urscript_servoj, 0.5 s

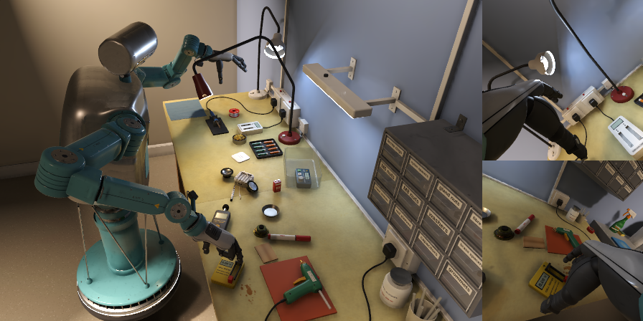R joints 77 128 -87 124 71 -29 51, 331 -567 71, 10 14 -99, 81 -58 0, 60, tips 15 -5 124, 15 98 125, 6 43 74. L joints 71 45 -25 129 38 -99 44, 572 249 254, 39 0 -92, -92 0 -39, 96, tips 15 12 123, 21 -106 124, 4 -106 125. Torso joints 166. Camera 177 -1290 910, 22 79 -57, 96 -27 0
servoj([1.3396, 2.2373, -1.5251, 2.1594, 1.2386, -0.5061, 0.8853]) # right
rq_move(95) # right
set_thumb([0.015, -0.005, 0.124]) # right
set_index([0.015, 0.098, 0.125]) # right
set_middle([0.006, 0.043, 0.074]) # right
servoj([1.2362, 0.7836, -0.4415, 2.2570, 0.6625, -1.7320, 0.7619]) # left
rq_move(0) # left
set_thumb([0.015, 0.012, 0.123]) # left
set_index([0.021, -0.106, 0.124]) # left
set_middle([0.004, -0.106, 0.125]) # left
set_torso([0.166])

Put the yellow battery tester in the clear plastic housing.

servoj([1.3862, 2.1230, -1.6821, 2.0616, 1.0531, -0.4309, 1.0021]) # right
rq_move(96) # right
